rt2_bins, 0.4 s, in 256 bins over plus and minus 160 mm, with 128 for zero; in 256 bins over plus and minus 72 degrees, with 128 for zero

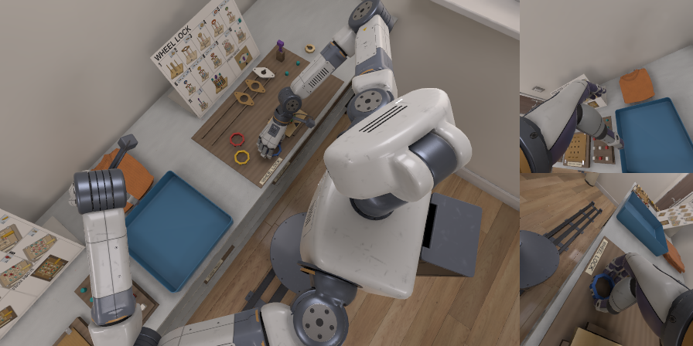R 318 -256 863, 1 0 -100, 27 96 0, 54, tips 15 11 124, 21 80 126, 4 81 125, -13 75 122, -27 77 109. L 586 145 1243, 0 0 -100, -100 0 0, 96, tips 15 12 123, 21 -106 124, 4 -106 125, -13 -107 122, -28 -104 102. Base. Camera 176 182 1880, 15 -30 -94, -94 -35 -3

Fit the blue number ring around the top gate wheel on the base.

0 128 108 187 127 129 152 150 128 128 128 128 128 128 128 128 128 128 128 128 128 128 128 128 128 128 128 128 128 0 128 128 128 128 128 128 128 128 128 128 128 128 128 128 128 128 128 128
